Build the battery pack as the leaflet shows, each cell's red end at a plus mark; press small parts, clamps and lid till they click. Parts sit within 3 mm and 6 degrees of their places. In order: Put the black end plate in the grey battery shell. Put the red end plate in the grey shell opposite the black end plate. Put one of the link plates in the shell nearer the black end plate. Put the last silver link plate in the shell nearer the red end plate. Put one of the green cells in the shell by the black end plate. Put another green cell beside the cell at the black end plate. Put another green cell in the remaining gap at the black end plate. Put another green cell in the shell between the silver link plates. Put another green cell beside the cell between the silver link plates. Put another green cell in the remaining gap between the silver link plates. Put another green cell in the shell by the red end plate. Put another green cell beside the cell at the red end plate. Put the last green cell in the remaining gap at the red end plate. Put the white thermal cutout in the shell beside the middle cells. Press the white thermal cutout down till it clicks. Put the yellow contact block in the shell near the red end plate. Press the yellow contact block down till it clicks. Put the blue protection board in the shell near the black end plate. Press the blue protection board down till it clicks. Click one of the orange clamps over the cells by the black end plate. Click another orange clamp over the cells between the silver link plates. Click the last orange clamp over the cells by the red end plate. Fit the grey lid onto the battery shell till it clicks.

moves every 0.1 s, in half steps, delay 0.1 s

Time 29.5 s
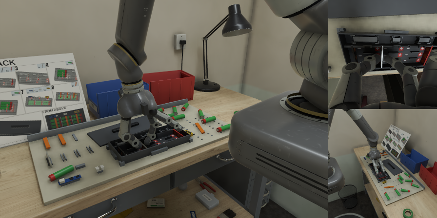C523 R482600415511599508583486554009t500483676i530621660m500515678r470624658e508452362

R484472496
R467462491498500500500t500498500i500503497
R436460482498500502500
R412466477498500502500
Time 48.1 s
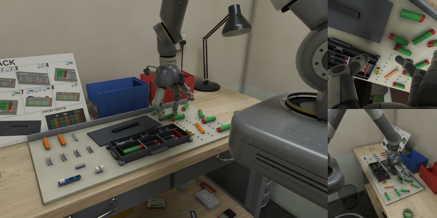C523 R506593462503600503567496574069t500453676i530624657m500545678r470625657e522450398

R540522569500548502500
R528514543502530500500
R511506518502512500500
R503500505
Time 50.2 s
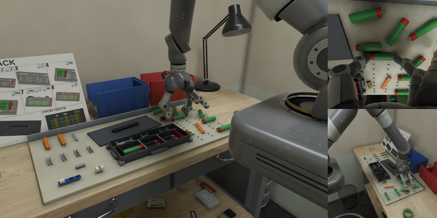C523 R512602473503600502584497554061t500456676i530623658m500541678r470622659e520458407

R500482498500498500500t500507500i500492506m500491499r500492506
R493468491500486500500i500492506r500492506
R485456480500470498500t500506499i500492506r500492506
R475454464500444498500i500492505m500490498r500492505
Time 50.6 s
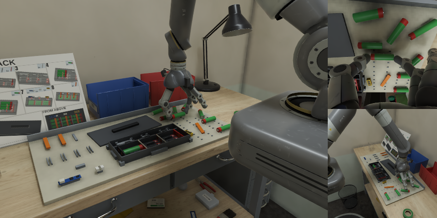C523 R512598472503600502581497558060t500457676i530615665m500541678r470614665e521456405

R465462450500422500500i500492505r500492505
R460476441498410500500i500493504r500492505
R457490439498406500500i500492504r500492505
R455498439498406500500
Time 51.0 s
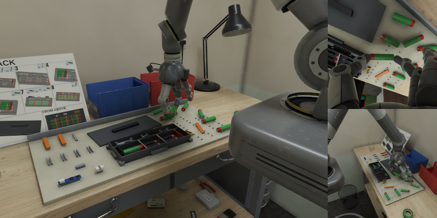C523 R504590460501600503530496595060t500457676i530605672m500540678r470604672e528446397

R457498439498406500500i500494503r500496502
R458498441500406500500i500494503
R457500439500406500500
R457500439498408500500r500499500
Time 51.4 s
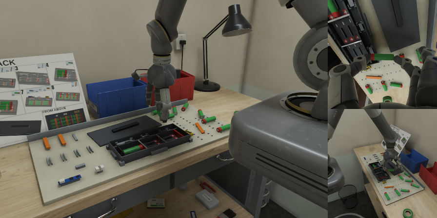C523 R495590448499600504467496594060t500457676i530598675m500540678r470599675e531443395

R457500439498406500500
R457500439498406500500r500498501
R457502439500406500500r500497501
R457506439500406500500
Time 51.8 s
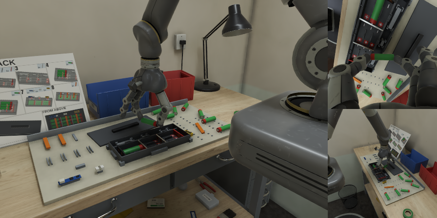C523 R485590435498600502412497548060t500457676i530595676m500540678r470598675e533442395

R457512439498406500500
R458516443498410500500
R461518448498418502500
R470512459498438502500
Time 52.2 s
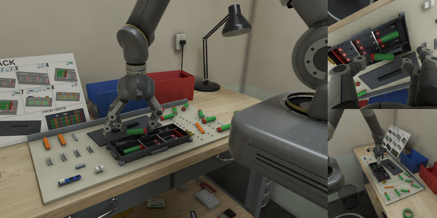C523 R476592421498600499403497478060t500457676i530595676m500540678r470595676e531444397

R482508475500460500500
R492502489500482500500
hold
hold
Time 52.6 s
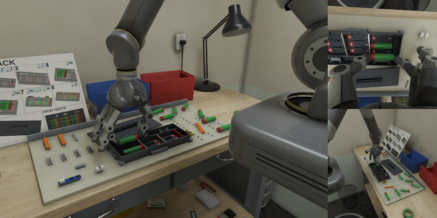C523 R471594415498600498416497446060t500457676i530595676m500540678r470595676e529446398

R502500500500500502500
hold
R500500500
hold
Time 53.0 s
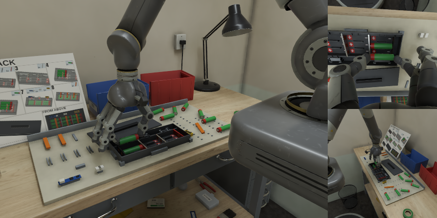C523 R471594415497600498416496446060t500457676i530595676m500540678r470595676e530446398

R502506500
R504514503498502500500
R502518502
R500516502t500505500m500493499
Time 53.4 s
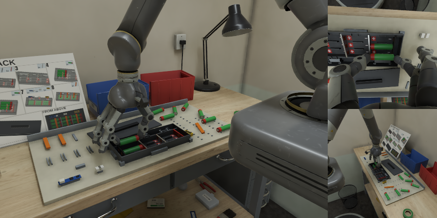C523 R471596415497600497415496447060t500457676i530595676m500540678r470595676e528447400

R500512498t500502500m500498500
R500506498t500499500m500501500
Rt500498500m500502500
hold
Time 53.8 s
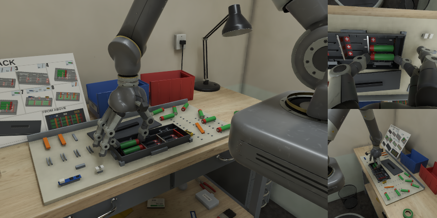C523 R471598415497600497415496447063t500456676i530595676m500542678r470595676e527448400

hold
R502502500
hold
R500500500
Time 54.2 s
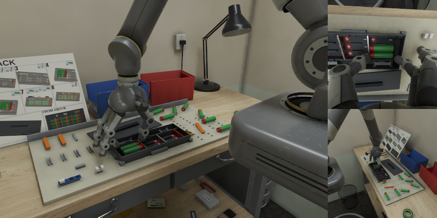C523 R471599415497600497415496447064t500455676i530595676m500542678r470595676e527448400

R500494500t500499500
R500490500t500498500m500501500
R504480513500498502500i500512494m500503500r500512494
R508470529t500498500i500519490r500517491
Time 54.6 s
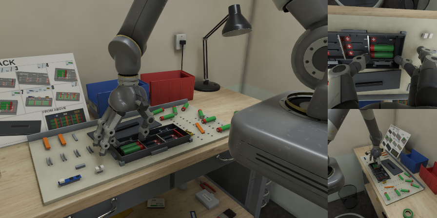C523 R471598415497600497415496447065t500454676i530595676m500543678r470595676e528448400

R517468559500494500500i500519489r500517490
R525472591500490498500i500513491r500516489
R530482610500490498500i500506495r500514489
R533490618500490500500i500505496r500511492
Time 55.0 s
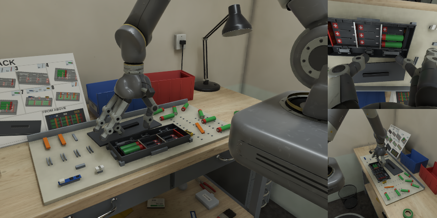C523 R475591428497600497418496443069t500453676i530614666m500545678r470613666e535446404

R535498619500490500500i500505496
R535502619500488500500r500503498
R532508620502488500500i500505496r500501499
R533516618502490498500i500505496
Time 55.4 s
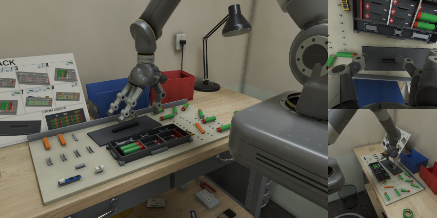C523 R483590457497600496424495435069t500453676i530619662m500545678r470625657e543453419

R533524614502490498500i500505496
R530528610502490500500i500504496r500503497
R525524589502492500500
R518516557502496500500
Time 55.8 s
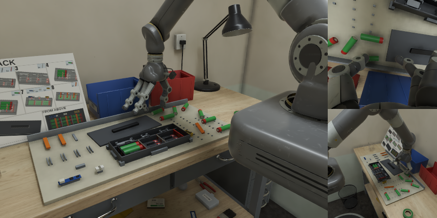C523 R489595479498600497429496430069t500453676i530623659m500545678r470622659e545462429

R508506527502498500500
hold
R500500502
hold
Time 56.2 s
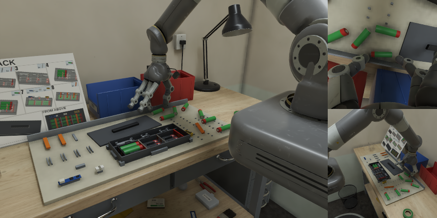C523 R492597488498600497431496428069t500453676i530625657m500545678r470622659e546466433

hold
hold
R500506498
R498512498
R498516500
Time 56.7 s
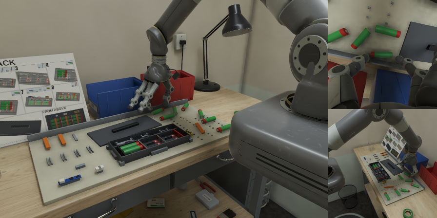C523 R492598487498600497431496428069t500453676i530625657m500545678r470622659e546467433

R500518500
R500516500
R500512500t500504500m500496500r500502498
R500506500t500505500m500495500
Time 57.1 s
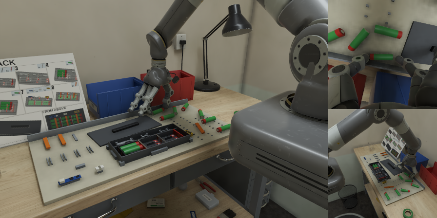C523 R491601487498600497431496428069t500453676i530625657m500545678r470622659e545469434

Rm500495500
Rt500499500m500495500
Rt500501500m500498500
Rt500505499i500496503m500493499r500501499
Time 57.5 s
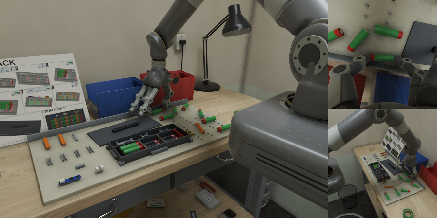C523 R491602487498600497431496428063t500455676i530625657m500541678r470621660e545469434

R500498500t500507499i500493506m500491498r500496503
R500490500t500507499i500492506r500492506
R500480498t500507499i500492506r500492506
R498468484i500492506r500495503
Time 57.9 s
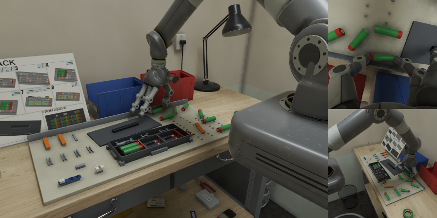C523 R492600487498600497431496428061t500456676i530616663m500540678r470610669e545468434

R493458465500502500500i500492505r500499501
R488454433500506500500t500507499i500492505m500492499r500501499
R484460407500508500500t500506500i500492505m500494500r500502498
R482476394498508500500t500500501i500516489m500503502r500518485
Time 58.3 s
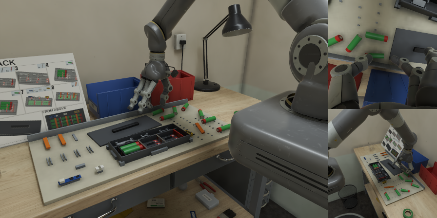C523 R490592476497600498429496430046t500463675i530608669m500532676r470606672e546460428

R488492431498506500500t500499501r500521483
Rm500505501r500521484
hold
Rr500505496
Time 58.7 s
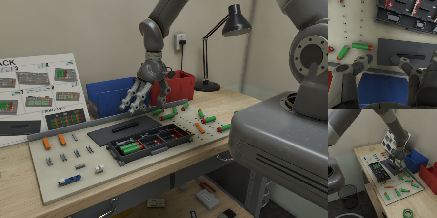C523 R488590465497600498426496433049t500463676i530624658m500535678r470622659e545453420

Rr500501499
R501500504t500494500m500506500
R505504523t500489500m500510500
R509510546500498500500t500490500
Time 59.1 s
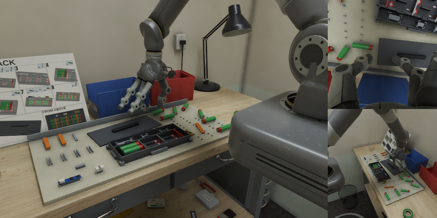C523 R488590467497600497426496432057t500459676i530625657m500540678r470625657e545454422

R513520575500496500500m500506500
R515528591500496500500
R513530575500496500500
R507524546
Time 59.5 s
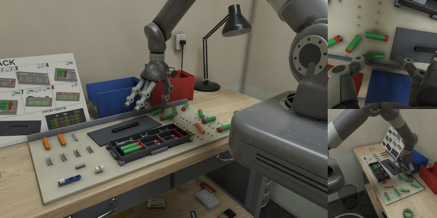C523 R491596484498600496428496430069t500453676i530625657m500545678r470625657e546464431

R503512519
R501502504
hold
hold
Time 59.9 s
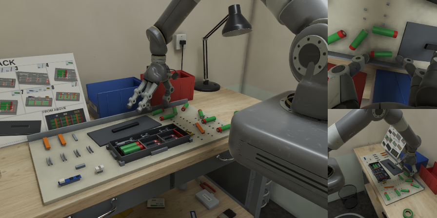C523 R491597486497600497429496430069t500452676i530625657m500545678r470625657e546466432

R498506500
R498512500
R500518500502498498500
R500518502
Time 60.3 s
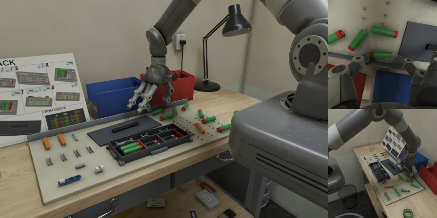C523 R491600486498600498429497430069t500452676i530625657m500545678r470625657e545467433

R500514500500500500500
R500510500t500504500m500496500
R500506500t500505500m500495500
Rm500495500
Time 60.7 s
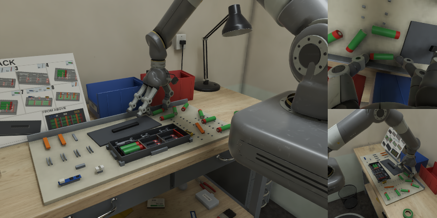C523 R491602486498600497429497430065t500454676i530625657m500543678r470625657e544468434

Rt500499500m500495500
Rt500501500m500498500
Rt500504499i500498502m500494499r500497503
Rt500507499i500493506m500492498r500493506
R500492500i500492506r500493506
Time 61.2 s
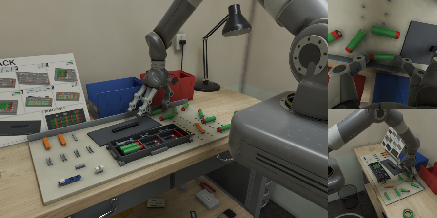C523 R491602486498600498429497430061t500456675i530623659m500540678r470622659e544468434

R501480496t500507500i500492507m500491499r500492506
R497466481500502500500i500492506r500492506
R494456459i500492506r500492506
R486454421500506500500t500506499i500492505r500492505
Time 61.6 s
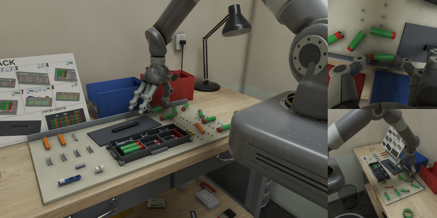C523 R490595482498600498428497430060t500457676i530612667m500540678r470613667e545463430

R480460390500508500500i500492505r500492505
R478476375500508500500i500493504r500492505
R477490369498510500500i500493504r500492505
R477498369498510498500
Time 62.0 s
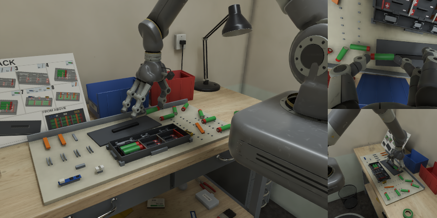C523 R486590459497600499424497435060t500457676i530604672m500540678r470604672e544452419

R477500369498510498500i500495503r500497501
R478506367498510500500
R477512369498508500500i500497501r500499500
R479516373498508500500i500499500r500497501
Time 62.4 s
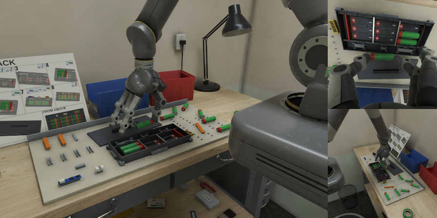C523 R481591426498600499419497441060t500457676i530599675m500540678r470600674e537444403

R479516382498508500500i500499500r500496502
R485512411500506502500i500497501r500496502
R490508446500504502500
R497504477
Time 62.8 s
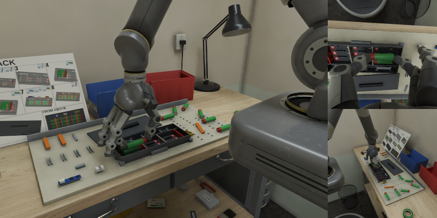C523 R477594406497600499416497446060t500457676i530596676m500540678r470595676e532442394

R501502494
R500500500
hold
hold
R502506502498498500500
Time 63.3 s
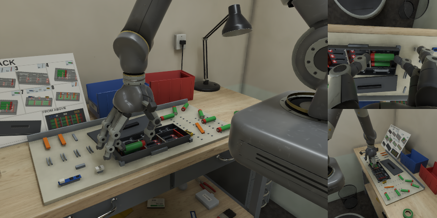C523 R477594405497600498416497446060t500457676i530595676m500540678r470595676e532442394

R503514505
R501518504
R500516502t500504499m500493499
R500512500t500501500m500498500
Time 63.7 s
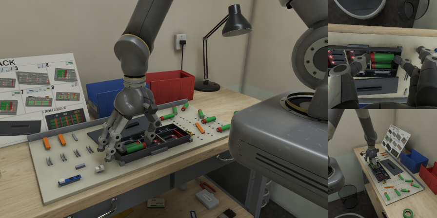C523 R477597406497600497416496445060t500457676i530595676m500540678r470595676e530444396

R500506500t500499500m500501500
R500502500t500498500m500502500
Rt500498500m500502500
hold
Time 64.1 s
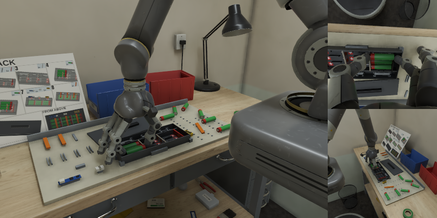C523 R477599406497600498416496445063t500455676i530595676m500542678r470595676e529445396

hold
R500494500
R502486502t500497500m500504500
R512476512500496500500t500498500i500510495r500510495
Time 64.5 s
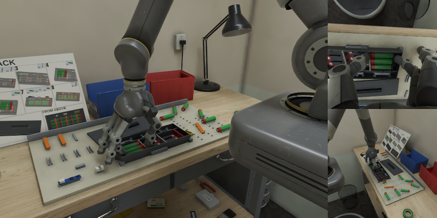C523 R477598406497600498416496445065t500454676i530595676m500543678r470595676e529445396

R524468528500488500500i500517491r500517491
R542468555500480500500i500519488m500501500r500517490
R557472575500472500500i500516489r500515490
R568482587498468500500i500514490r500512491
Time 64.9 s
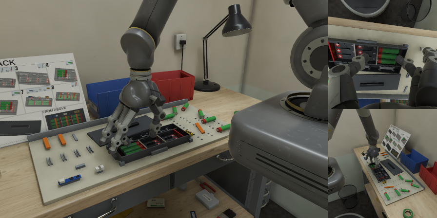C523 R484591415497600498424496436070t500453676i530612667m500546678r470611668e541440399

R573492590498468500500i500509493r500511491
R573500592500466500500i500506495
R571500592502466498500r500504496
R571500592500466498500
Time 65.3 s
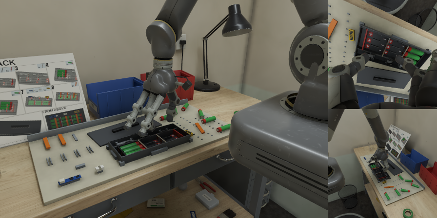C523 R498589432497600496440495420070t500453676i530622659m500546678r470622659e551441406

R571500590500466500500
R571502592502466500500r500501499
R571504592502466498500
R571512590500466498500
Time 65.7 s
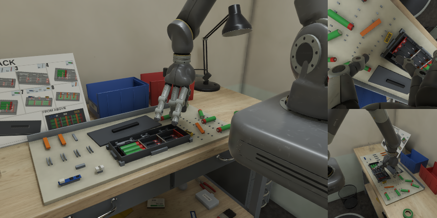C523 R516590455499600496467496406070t500453676i530624657m500546678r470624657e565445417

R571520590500468500500
R572526588502468500500
R565528581502470498500
R548522560502478498500
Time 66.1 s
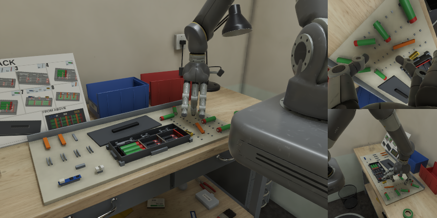C523 R532594475499600496492496400070t500453676i530624657m500546678r470625657e575453427

R529514539502486500500
R514506516
hold
hold
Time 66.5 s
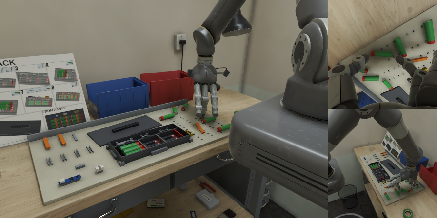C523 R537597482500600496501496400070t500453676i530624657m500546678r470625657e578456430

hold
R498506500
R498512500
R498516500
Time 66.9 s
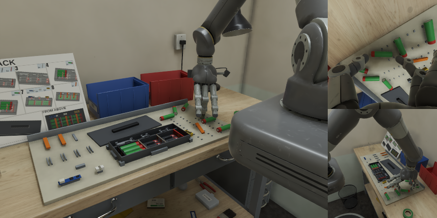C523 R537598482500600496500496400070t500453676i530624657m500546678r470625657e577457431

R498518500
R498516500
R500510500t500504500m500496500
R500504500t500505500m500490500
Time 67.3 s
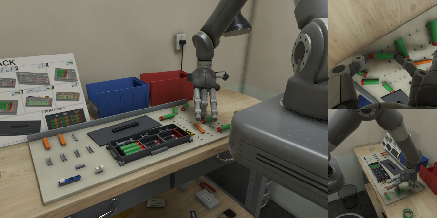C523 R537602482500600496501496400070t500453676i530624657m500546678r470625657e577458432

Rt500505500m500495500
Rt500505500m500495500
Rt500502500m500497499r500499501
Rt500505499i500495505m500491498r500495504
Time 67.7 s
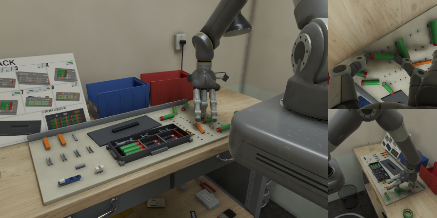C523 R537602482500600496500496400062t500456676i530624657m500541679r470625657e577459432

Rt500506499i500493506m500490498r500493506
R500492498t500507499i500493506m500490498r500492506
R499482496i500490508r500492506
R488468486498506500500i500493505r500492506
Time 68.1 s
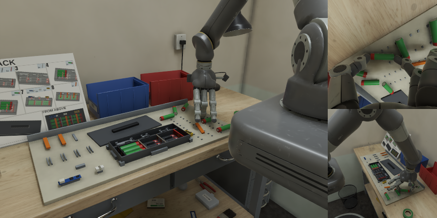C523 R537601482500600496501496400061t500456676i530616664m500540678r470618662e577458432

R474456470498514500500i500495503r500492505
R454454443500526500500i500497502r500492505
R436460415500538498500i500496502r500492505
R426476404500544498500i500494503r500492505
